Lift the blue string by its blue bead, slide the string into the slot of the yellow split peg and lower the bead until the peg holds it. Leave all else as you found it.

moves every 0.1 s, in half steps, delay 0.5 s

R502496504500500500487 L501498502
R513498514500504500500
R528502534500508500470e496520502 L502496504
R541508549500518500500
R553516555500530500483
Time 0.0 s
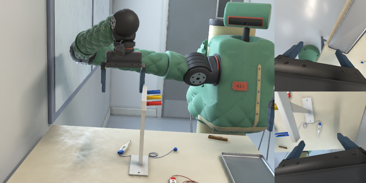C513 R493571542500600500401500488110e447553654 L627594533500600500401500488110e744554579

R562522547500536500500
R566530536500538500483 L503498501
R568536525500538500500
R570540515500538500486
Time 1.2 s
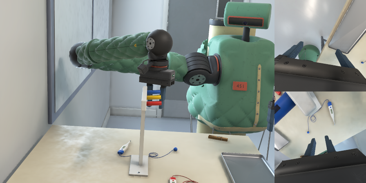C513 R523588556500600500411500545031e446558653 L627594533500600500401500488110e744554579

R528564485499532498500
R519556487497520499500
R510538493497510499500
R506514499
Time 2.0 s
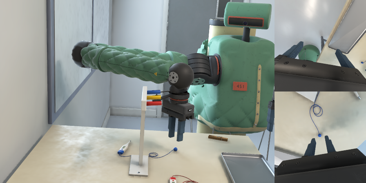C513 R540613550500600500441500581031e451554640 L627594533500600500401500488110e744554579

hold
R502492504
hold
hold
hold
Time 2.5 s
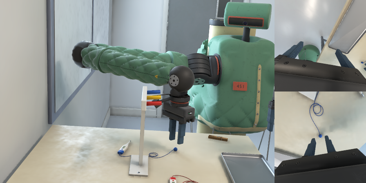C513 R541614549500600500442500581031e452554639 L627594533500600500401500488110e744554579

R501510502
R501524502
R501532502e501520488
R501532502
R502526504
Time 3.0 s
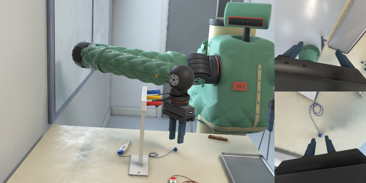C513 R541614550500600500442500581031e452554639 L627594533500600500401500488110e744554579

R503516503
R503506503
R501500502
hold
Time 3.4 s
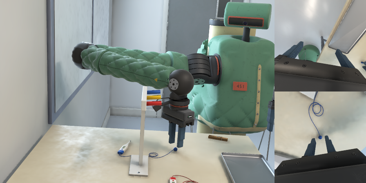C513 R541618549500600500442500581031e452556639 L627594533500600500401500488110e744554579

R501496502500500500468
hold
hold
hold
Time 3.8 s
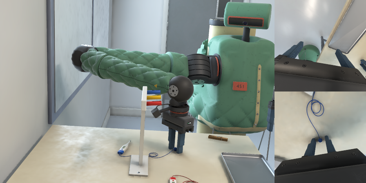C513 R541623550500600500442500581031e451558638 L627594533500600500401500488110e744554579

hold
hold
hold
hold
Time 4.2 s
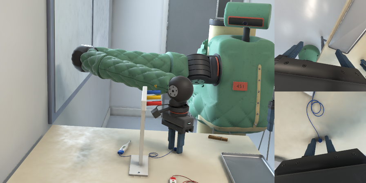C513 R541623550500600500442500581030e451558638 L627594533500600500401500488110e744554579

R501476502500502500500
R503454501500506500500
R502428495498514501500
R501412487498522501500
R499404474500528500500e517462475
R499398459500532500500e522454466
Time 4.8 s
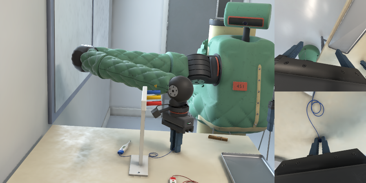C513 R541623550500600500442500581011e451558638 L627594533500600500401500488110e744554579

R500400445500532500500e529448457
R499406439500532500500e534448452
R499408437500532500500
R497408434500532500500
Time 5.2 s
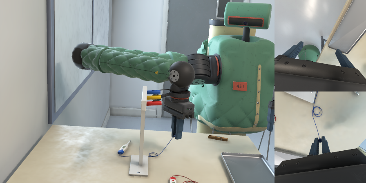C513 R540608547500600500452500588011e452556638 L627594533500600500401500488110e744554579

R495408434499532503500
R494410437499532503500e543450453
R487418447498528501500e538456462
R478432460498520501500e527470473
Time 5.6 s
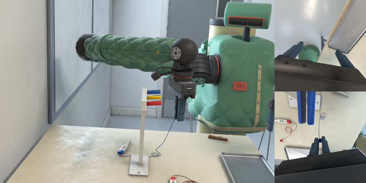C513 R540588536500600500473500596011e457546632 L627594533500600500401500488110e744554579

R472452477498512501500e515486485
R473468492e508494492
R485484500
R496492502
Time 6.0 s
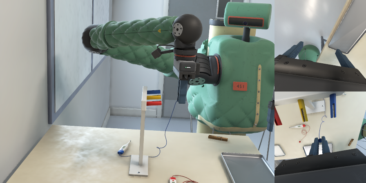C513 R539570522500600500496500600011e464536623 L627594533500600500401500488110e744554579

hold
hold
hold
hold
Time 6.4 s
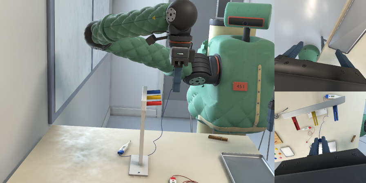C513 R533561517500600500504500600011e467532622 L627594533500600500401500488110e744554579

hold
hold
hold
R502496504
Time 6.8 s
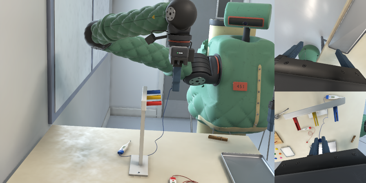C513 R533561517500600500504500600011e467531622 L627594533500600500401500488110e744554579

hold
hold
hold
hold
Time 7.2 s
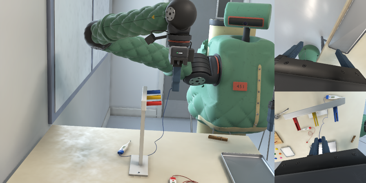C513 R533561517500600500504500600011e467531622 L627594533500600500401500488110e744554579

R494496501
R486496498
R481496497
R479496498
R478496501
R479496503
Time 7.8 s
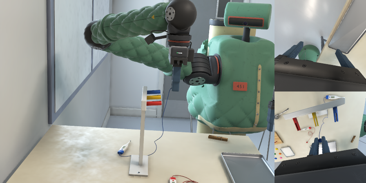C513 R533561517500600500504500600011e466531622 L627594533500600500401500488110e744554579

R480496504
R478496505
R480496504
R480498504
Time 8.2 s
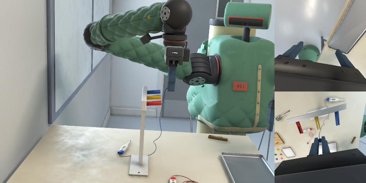C513 R529561516500600500504500600011e466532623 L627594533500600500401500488110e744554579

R485502505
R487508506
R493512505
R499510507
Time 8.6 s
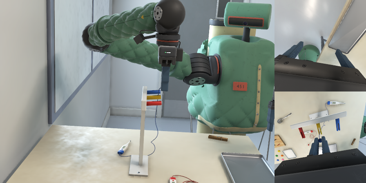C513 R524561516500600500504500600011e464534624 L627594533500600500401500488110e744554579

R502504505
hold
hold
hold
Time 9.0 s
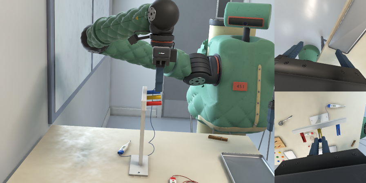C513 R520563517500600500504500600011e463536626 L627594533500600500401500488110e744554579

hold
R503496501
Re509492490
hold
hold
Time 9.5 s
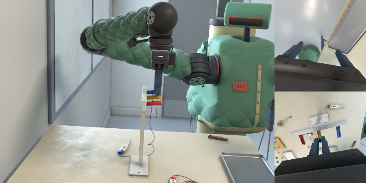C513 R520564517500600500504500600011e462537627 L627594533500600500401500488110e744554579

hold
hold
R502500504
R502502504
hold
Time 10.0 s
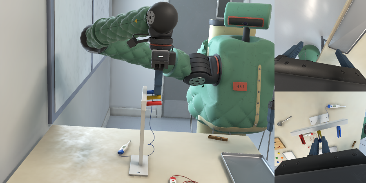C513 R520564517500600500504500600011e462536627 L627594533500600500401500488110e744554579

R503500503
hold
hold
R501496502
hold
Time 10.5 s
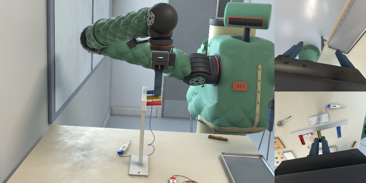C513 R520565517500600500504500600011e462536627 L627594533500600500401500488110e744554579

R501496502500500500510
R503496503500500500506
R503496503
hold
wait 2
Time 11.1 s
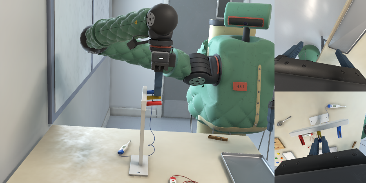C513 R520566517500600500504500600011e462537627 L627594533500600500401500488110e744554579

hold
hold
hold
hold
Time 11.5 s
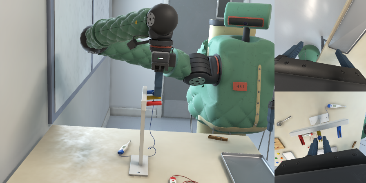C513 R520566517500600500504500600017e462537627 L627594533500600500401500488110e744554579

hold
hold
hold
hold
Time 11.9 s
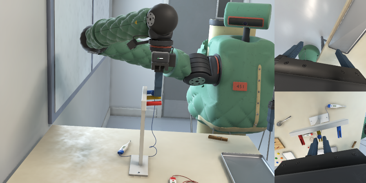C513 R520566517500600500504500600017e462537627 L627594533500600500401500488110e744554579

hold
hold
hold
hold
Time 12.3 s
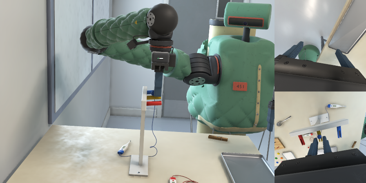C513 R520566517500600500504500600017e462537627 L627594533500600500401500488110e744554579

hold
R501496502500500500514
hold
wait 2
R502490504
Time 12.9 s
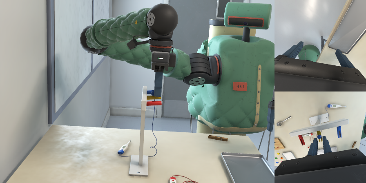C513 R520566517500600500504500600017e462537627 L627594533500600500401500488110e744554579

R503472503
R508452503500500500507
R525434502
R542426501500500500511e531460471
R564432500e539456463
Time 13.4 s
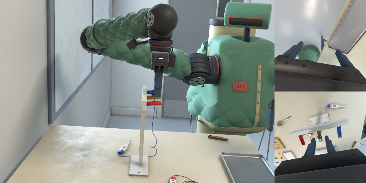C513 R520566517500600500504500600031e462537627 L627594533500600500401500488110e744554579

R574448500500500500503e540460463
R564466500
R546474500
R522486501
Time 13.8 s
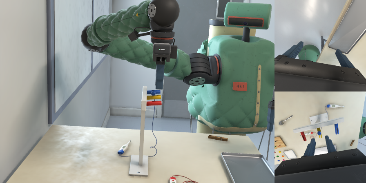C513 R522558517500600500504500600038e464534625 L627594533500600500401500488110e744554579

hold
hold
hold
hold
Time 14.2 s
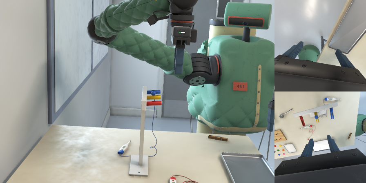C513 R535547517500600500504500600045e470525620 L627594533500600500401500488110e744554579

hold
hold
R502496504
hold
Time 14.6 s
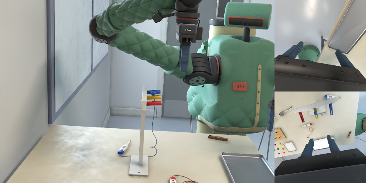C513 R537546516500600500504500600045e472524619 L627594533500600500401500488110e744554579

hold
hold
hold
hold
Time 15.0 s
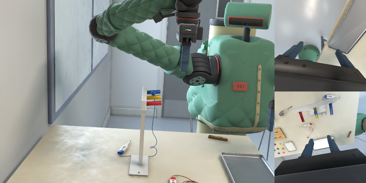C513 R538546516500600500504500600045e472524619 L627594533500600500401500488110e744554579

hold
hold
hold
hold
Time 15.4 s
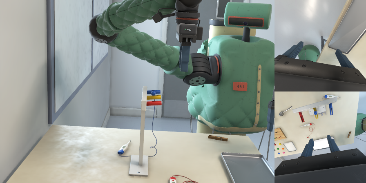C513 R538546516500600500504500600045e472524619 L627594533500600500401500488110e744554579

hold
hold
hold
hold
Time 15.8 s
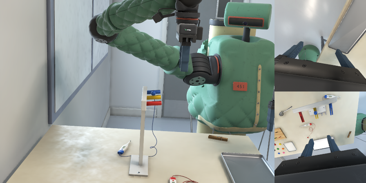C513 R538546516500600500504500600045e472524619 L627594533500600500401500488110e744554579

done
